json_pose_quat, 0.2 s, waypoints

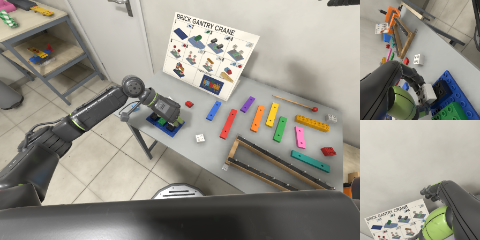R 436 -271 1278, 73 49 -49, 53 -85 -5, 96, tips 15 -12 123, 21 106 124, 4 106 125, -13 107 122, -28 104 102. L 417 6 855, 31 -26 -92, 63 78 -1, 26, tips 15 -26 124, 24 -66 126, 7 -67 125, -10 -43 56, -22 -41 51. Base. Head -3 57. Camera 92 -5 1358, 54 -3 -84, -5 -100 0
{"right": {"position": [0.436, -0.271, 1.278], "rotation": [0.160, -0.832, -0.227, -0.480], "gripper": 0.096, "thumb": [0.015, -0.012, 0.123], "index": [0.021, 0.106, 0.124], "middle": [0.004, 0.106, 0.125], "ring": [-0.013, 0.107, 0.122], "little": [-0.028, 0.104, 0.102]}, "left": {"position": [0.417, 0.006, 0.855], "rotation": [0.193, 0.325, 0.923, -0.072], "gripper": 0.026, "thumb": [0.015, -0.026, 0.124], "index": [0.024, -0.066, 0.126], "middle": [0.007, -0.067, 0.125], "ring": [-0.010, -0.043, 0.056], "little": [-0.022, -0.041, 0.051]}, "base": [0.000, 0.000, 0.000], "head": [-0.051, 0.999]}

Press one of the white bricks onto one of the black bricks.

{"right": {"position": [0.436, -0.271, 1.277], "rotation": [0.160, -0.832, -0.228, -0.480]}, "left": {"position": [0.416, 0.008, 0.856], "rotation": [0.193, 0.325, 0.923, -0.071], "gripper": 0.011, "thumb": [0.017, -0.047, 0.118], "index": [0.022, -0.055, 0.123], "middle": [0.006, -0.057, 0.122], "little": [-0.021, -0.041, 0.051]}, "head": [-0.049, 0.999]}
